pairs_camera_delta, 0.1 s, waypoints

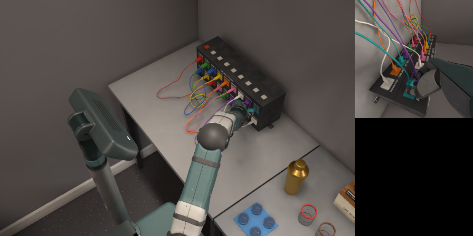R 325 -31 1732, 73 15 66, -39 -71 59, 7, tips 15 32 125, 15 62 126, 7 45 62. Base. Camera 1497, -6 -62 -78

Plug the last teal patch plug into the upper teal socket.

position x=+2 y=-1 z=+0 rotation rx=+0.2 ry=+0.0 rz=-0.4 grip=-7 thumb thumb_x=+1 thumb_y=+10 thumb_z=-3 index index_x=+2 index_y=-10 index_z=-3 middle middle_x=+0 middle_y=+0 middle_z=+0 | base forward=+0 left=+0 turn_left=+0.0
